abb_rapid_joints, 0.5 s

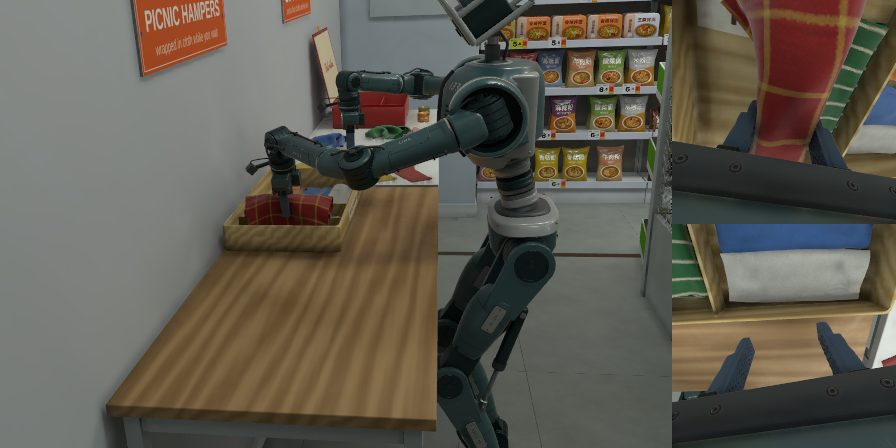R joints 76 60 -70 110 86 -99 39, 429 -277 181, 1 1 -100, 17 -99 -1, 70. L joints 69 9 -64 58 71 -86 43, 573 14 92, 0 -26 -97, 0 -97 26, 49. Torso joints 418. Base. Camera 159 1850 706, 14 -93 -34, -99 -14 -4
T_ROB_R: MoveAbsJ [76.3,60.0,-70.1,110.3,86.4,-99.3,38.9], vmax, fine, tool0;
T_ROB_R: g_MoveTo 70.4;
T_ROB_L: MoveAbsJ [68.7,8.8,-64.2,58.2,71.1,-86.2,42.9], vmax, fine, tool0;
T_ROB_L: g_MoveTo 48.9;
Set_torso [418.5];
Set_base [0.0,0.0,0.0];

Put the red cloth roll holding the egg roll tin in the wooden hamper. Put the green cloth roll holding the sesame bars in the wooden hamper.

T_ROB_L: MoveAbsJ [67.4,9.3,-64.4,57.9,70.5,-85.0,42.0], vmax, fine, tool0;
T_ROB_L: g_MoveTo 46.5;
Set_base [0.0,-0.1,0.0];
